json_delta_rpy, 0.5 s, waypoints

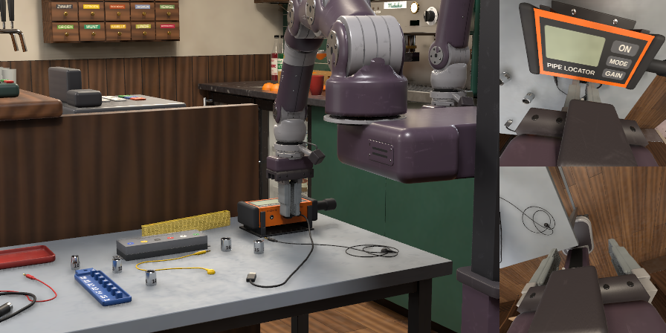R 323 -138 178, 0 0 -100, 0 -100 0, 94. L 549 113 58, 1 0 -100, 14 -99 0, 14. Base. Camera -1064 791 455, 93 -34 -17, -34 -94 -1

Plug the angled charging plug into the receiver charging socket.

{"right": {"position": {"x": -0.7, "y": 0.1, "z": 0.2}, "rotation": {"roll": 0.0, "pitch": -0.1, "yaw": 0.0}}, "left": {"position": {"x": 0.0, "y": 0.3, "z": 2.0}, "grip": 0.30}, "base": {"forward": -0.2, "left": 0.0, "turn_left": 0.0}}
